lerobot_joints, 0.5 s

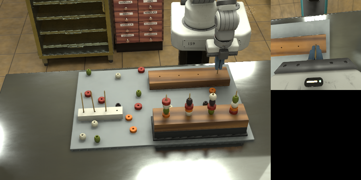R joints -7 18 130 0 41 2, 414 46 982, -14 -2 -99, -10 100 0, 3. Torso joints 554. Camera 1651 -162 1930, -75 -7 -65, -6 100 -4
{"j1.pos": -7.4, "j2.pos": 17.6, "j3.pos": 129.7, "j4.pos": 0.2, "j5.pos": 40.9, "j6.pos": 1.8, "grip.pos": 3, "t1.pos": 553.9}

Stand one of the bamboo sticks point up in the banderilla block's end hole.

{"j1.pos": -7.4, "j2.pos": 17.9, "j3.pos": 130.0, "j4.pos": 0.2, "j5.pos": 40.3, "j6.pos": 1.8, "grip.pos": 20, "t1.pos": 553.9}
